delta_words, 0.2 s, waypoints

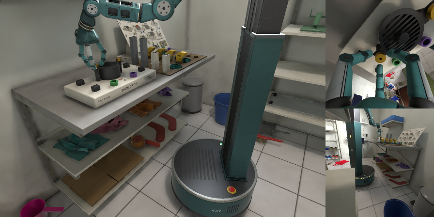R -312 269 868, 8 100 0, 94 -8 -33, 41, tips 0 -28 152, 25 14 152, -25 14 152. Base. Camera 1199, -1 50 86, 100 2 0

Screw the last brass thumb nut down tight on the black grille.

R up 6 away 2 tipnear 2 ccw 7 tipright 5 open 1t500500500i499500500m500500500
